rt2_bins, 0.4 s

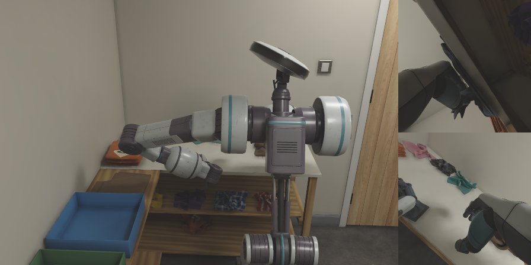R 523 139 930, 0 0 -100, 98 21 0, 70, tips 21 13 153, 30 103 154, 6 104 154. L 509 437 852, 36 93 0, -93 36 -1, 0, tips 22 -44 154, 30 -64 155, 8 -63 156. Base. Camera -1295 239 1815, 91 6 -41, 6 -100 0

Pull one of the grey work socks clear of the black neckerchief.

0 128 128 128 128 128 128 104 128 128 128 128 128 128 128 128 128 127 123 129 128 128 128 89 125 189 141 129 76 138 128 77 134 128 128 128
